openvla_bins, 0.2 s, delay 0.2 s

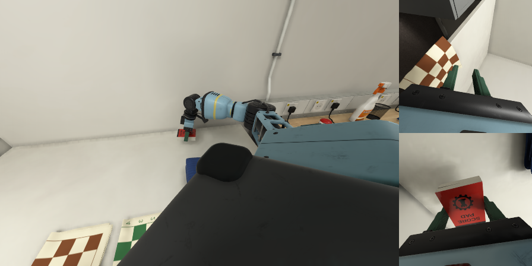R -76 10 774, -20 77 61, 0 62 -78, 73. L -398 366 244, -72 10 68, -41 -86 -30, 34. Base. Head -55 38. Camera 1420, 0 -79 -62

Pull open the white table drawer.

118 134 104 127 138 136 148 128 128 128 128 128 128 79 128 128 128 128 128
